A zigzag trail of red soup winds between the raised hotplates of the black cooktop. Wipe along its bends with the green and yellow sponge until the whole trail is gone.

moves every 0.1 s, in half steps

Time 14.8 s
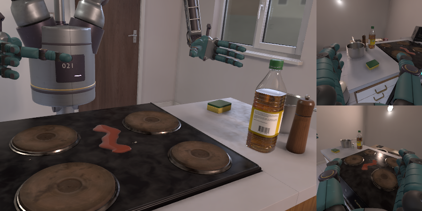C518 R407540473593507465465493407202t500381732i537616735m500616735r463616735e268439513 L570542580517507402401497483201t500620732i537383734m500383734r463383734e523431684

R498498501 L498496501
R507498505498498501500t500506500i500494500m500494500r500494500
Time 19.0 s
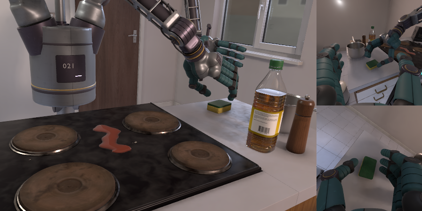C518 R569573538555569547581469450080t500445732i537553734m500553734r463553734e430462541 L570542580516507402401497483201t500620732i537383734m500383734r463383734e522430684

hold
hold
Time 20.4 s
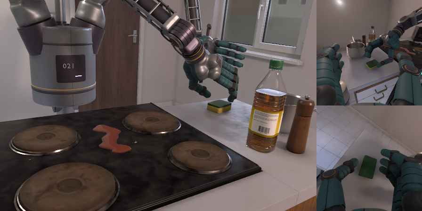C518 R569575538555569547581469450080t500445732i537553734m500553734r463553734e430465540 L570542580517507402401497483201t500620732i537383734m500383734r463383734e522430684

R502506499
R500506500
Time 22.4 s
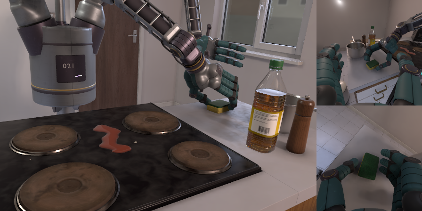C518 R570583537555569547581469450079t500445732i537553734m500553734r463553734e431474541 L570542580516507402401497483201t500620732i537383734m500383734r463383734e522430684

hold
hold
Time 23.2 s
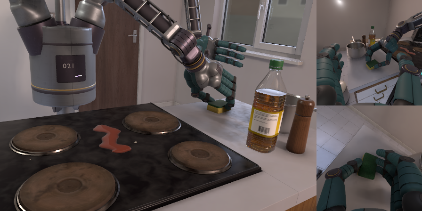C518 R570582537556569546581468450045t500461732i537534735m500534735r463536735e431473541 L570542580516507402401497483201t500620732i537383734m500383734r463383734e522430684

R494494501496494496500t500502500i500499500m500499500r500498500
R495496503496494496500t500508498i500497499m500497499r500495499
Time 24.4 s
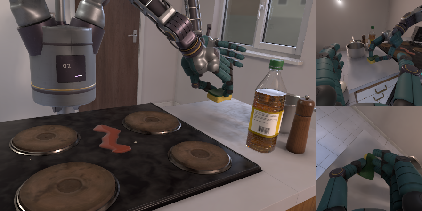C518 R566568535559568543580459456021t500474730i537524733m500524733r463529735e426456537 L570542580516507402401497484201t500620732i537383734m500383734r463383734e522430684

R419454465500522500500t500498501i500502501m500502501r500496500
R402476458501524502500e431410461
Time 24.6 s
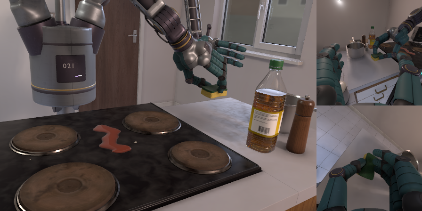C518 R558564531563568537575458449025t500472731i537525734m500525734r463530735e419443533 L570542580516507402401497484201t500620732i537383734m500383734r463383734e522430684

R393492453502528504500t500499500r500496499
R393498453504528503500
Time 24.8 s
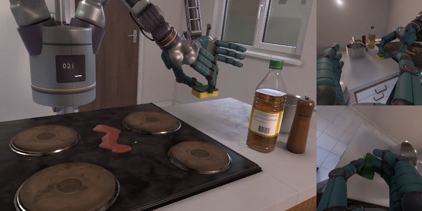C518 R548564526566568530569458441027t500470731i537525734m500525734r463530735e410434528 L570542580516507402401497484201t500620732i537383734m500383734r463383734e522430684

R393500453503530501500
R393500453503530501500t500501500i500501501m500501501r500497499
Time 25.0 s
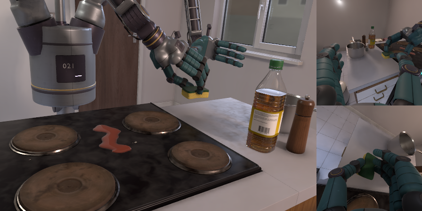C518 R538564521570568522562458434028t500469731i537525734m500525734r463530735e399429521 L570542580516507402401497484201t500620732i537383734m500383734r463383734e523430684

R402500458504526503500t500501500
R418500463504522503500e423498454
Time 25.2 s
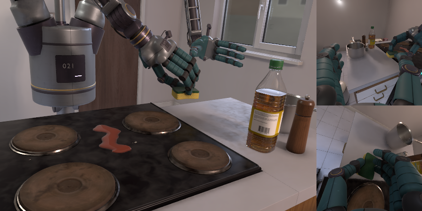C518 R528564516571568515555459428029t500468732i537526735m500526735r463530735e387428513 L570542580516507402401497484201t500620732i537383734m500383734r463383734e523430684

R429502471503520501500e424516451
R434504475503520501500e413536443
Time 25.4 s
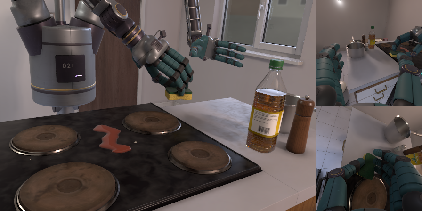C518 R522564513572569510550459424030t500468732i537526735m500526735r463530735e377429508 L570542580516507402401497484201t500620732i537383734m500383734r463383734e523430684

R431502474503518501500e408548443
R433500474502518499500e417544455
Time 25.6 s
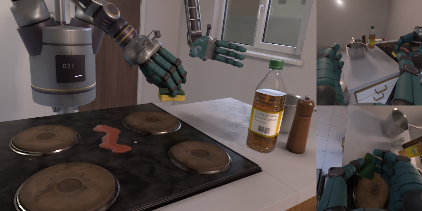C518 R515564510572569505544459420030t500468732i537526735m500526735r463530735e366434501 L570542580516507402401497484201t500620732i537383734m500383734r463383734e523430684

R426498470502522499500e416538462
R415500465502526499500e406544465
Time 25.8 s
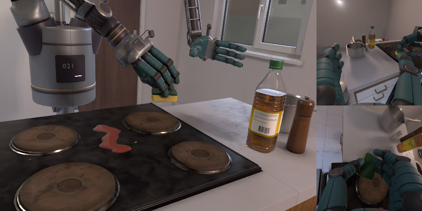C518 R508564506572569499537459417029t500468732i537526735m500526735r463530735e357438497 L570542580516507402401497484201t500620732i537383734m500383734r463383734e523430684

R404500457502530499500e392552465
R398502453501532497500e396554472
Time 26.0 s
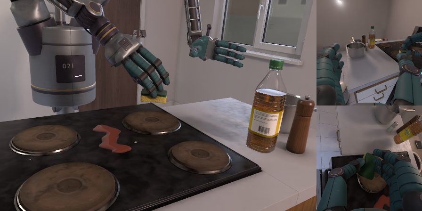C518 R498564502572569491528459413029t500468732i537526735m500526735r463530735e345443493 L570542580516507402401497484201t500620732i537383734m500383734r463383734e523430684

R399500455501532497500e402546480
R399502455502532499500e409536488
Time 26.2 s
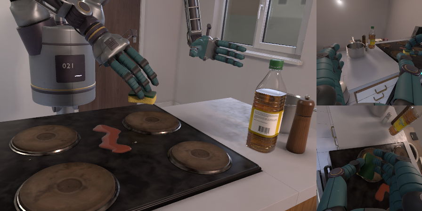C518 R488564497571568482517459410029t500468732i537526735m500526735r463530735e335447491 L570542580516507402401497484201t500620732i537383734m500383734r463383734e523430684

R400502454502532499500
R400504452500532500500
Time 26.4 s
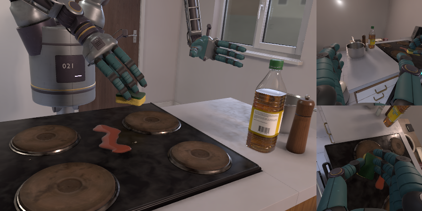C518 R477565492568568475507460409029t500468732i537526735m500526735r463530735e325450491 L570542580516507402401497484201t500620732i537383734m500383734r463383734e523431684

R400504452500532500500e431520501
R400502452500532500500e437518505
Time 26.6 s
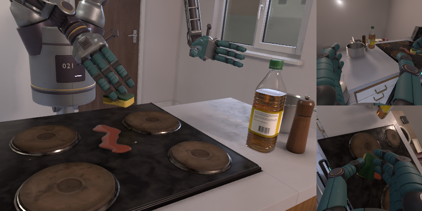C518 R467565487565568467497459409029t500468732i537526735m500526735r463530735e317452491 L570542580516507402401497484201t500620732i537383734m500383734r463383734e523431684

R405510454501532502500e441522503
R413524457501528502500e454528503
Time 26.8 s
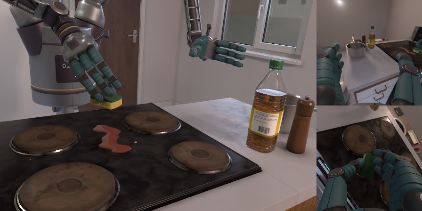C518 R458566482561569461487460409029t500468732i537526735m500526735r463530735e310453492 L570542580516507402401497483201t500620732i537383734m500383734r463383734e523431684

R432542467501522502500
R455554478501514502500
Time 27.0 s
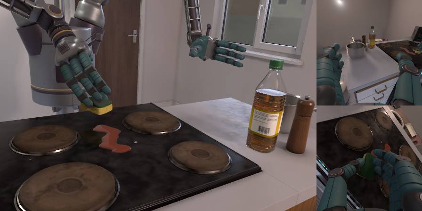C518 R451570478558569457481460410029t500468732i537526735m500526735r463530735e306457492 L570542580516507402401497483201t500620732i537383734m500383734r463383734e523431684

R478554491502508504500
R492544497
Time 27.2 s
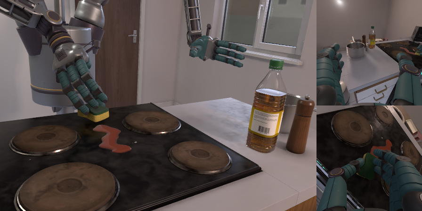C518 R450576477557570456480460410029t500468732i537526735m500526735r463530735e305461491 L570542580516507402401497483201t500620732i537383734m500383734r463383734e523431684

R498528501
Re507516496
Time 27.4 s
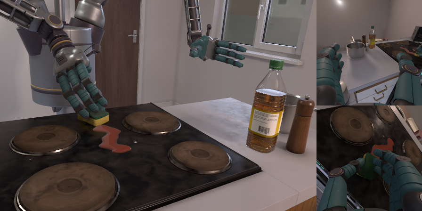C518 R450579477557570456480460410029t500468732i537526735m500526735r463530735e306464491 L570542580516507402401497483201t500620732i537383734m500383734r463383734e523430684

R496500502
hold
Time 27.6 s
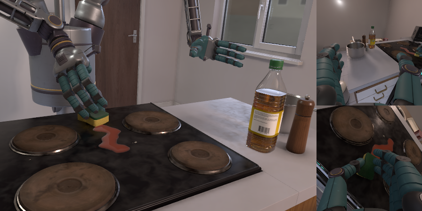C518 R450579477556570456480460410029t500468732i537526735m500526735r463530735e306465491 L570542580516507402401497483201t500620732i537383734m500383734r463383734e523430684

hold
hold
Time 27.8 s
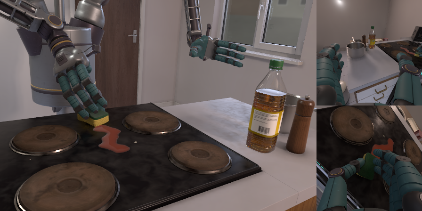C518 R450579477556570456480460410029t500468732i537526735m500526735r463530735e306464491 L570542580517507402401497483201t500620732i537383734m500383734r463383734e523430684

hold
hold
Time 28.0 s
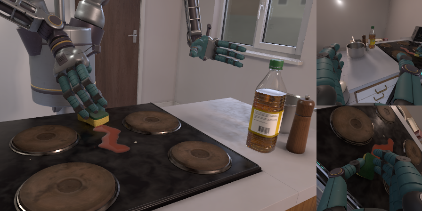C518 R450579477556570456480460410029t500468732i537526735m500526735r463530735e306464491 L570542580517507402401497483201t500620732i537383734m500383734r463383734e523430684

R500498500
hold
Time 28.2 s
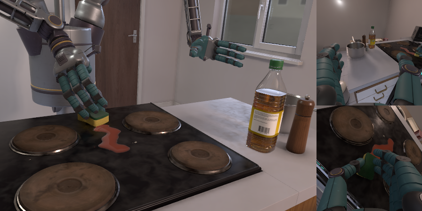C518 R450579477556570456480460410029t500468732i537526735m500526735r463530735e307464491 L570542580516507402401497483201t500620732i537383734m500383734r463383734e523431684

hold
hold
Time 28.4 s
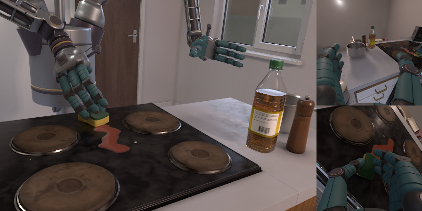C518 R450579477556570456480460410029t500468732i537526735m500526735r463530735e307465491 L570542580516507402401497483201t500620732i537383734m500383734r463383734e523431684

hold
R498500501
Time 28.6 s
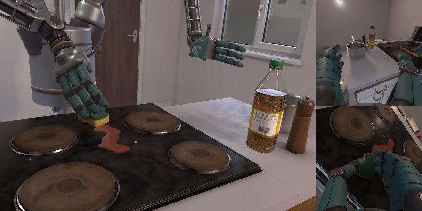C518 R450579477556570456480460410029t500468732i537526735m500526735r463530735e307465491 L570542580516507402401497483201t500620732i537383734m500383734r463383734e523431684

R501506497501500502500
R508510494
